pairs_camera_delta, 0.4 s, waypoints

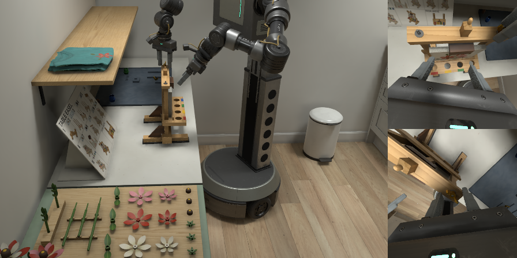R -139 -311 1789, -2 86 51, -83 -30 47, 47. L -50 -229 1686, -62 59 52, 22 -50 84, 82. Base. Camera 1734, 1 -86 -51

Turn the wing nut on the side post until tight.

R: position x=+0 y=+0 z=+0 rotation rx=+0.1 ry=-2.3 rz=-1.4 grip=-39 | L: position x=+0 y=+0 z=+0 | base forward=+0 left=+0 turn_left=+0.0
